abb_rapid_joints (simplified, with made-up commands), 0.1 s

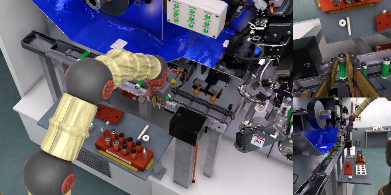R joints -19 16 32 86 7 32 5, 641 230 216, 21 13 -97, -17 98 10, 19. Torso joints 260. Base. Camera -29 -457 1428, 42 47 -78, 73 -68 -2
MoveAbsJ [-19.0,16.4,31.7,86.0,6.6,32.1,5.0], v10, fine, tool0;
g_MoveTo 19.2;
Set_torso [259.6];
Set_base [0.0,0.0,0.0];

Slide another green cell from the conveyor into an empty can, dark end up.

MoveAbsJ [-17.0,18.9,30.3,84.2,17.0,41.5,5.2], v150, fine, tool0;
g_MoveTo 0.3;
Set_base [0.0,0.1,0.0];
